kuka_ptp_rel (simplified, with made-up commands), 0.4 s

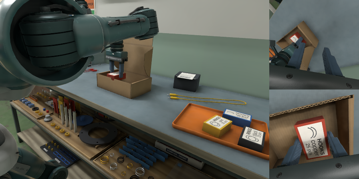R joints 98 0 -102 68 -78 82 -114, 498 53 73, 0 0 -100, 0 100 0, 54. L joints 119 53 -98 82 123 -96 -16, 487 263 271, 1 -34 -94, 76 61 -21, 40. Torso joints 320. Base. Camera -111 -560 307, 73 59 -34, 64 -77 4

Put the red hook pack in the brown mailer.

R: PTP_REL {A1 -3.57, A2 -0.66, A3 -1.92, A4 -1.10, A5 -2.20, A6 -3.01, A7 -0.20}
R: GRIP(68.0)
